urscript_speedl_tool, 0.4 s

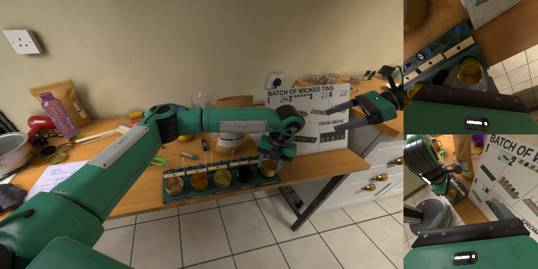R 447 284 443, -72 64 27, 35 0 94, 100. L 252 457 385, 0 100 0, 88 0 -47, 53. Base. Head 18 38. Camera 517, 0 62 79, 100 0 0

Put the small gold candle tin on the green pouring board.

speedl(in_tool([0.000, 0.000, 0.000, 0.00, 0.00, 0.00]), a=5) # right
rq_move(23) # right
speedl(in_tool([-0.001, -0.004, 0.000, 0.00, 0.00, 0.00]), a=5) # left
rq_move(140) # left
set_base([0.000, 0.000, 0.000])
set_head([0.00, 0.00])
